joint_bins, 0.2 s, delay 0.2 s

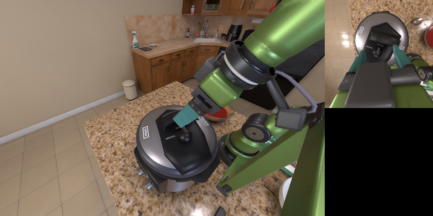R joints -1 -30 49 101 -23 94 13, 144 269 371, 43 7 -90, 15 -99 0, 80. Camera 43 446 553, 56 -48 -68, -65 -76 0

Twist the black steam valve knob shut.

127 129 125 126 127 131 124 254
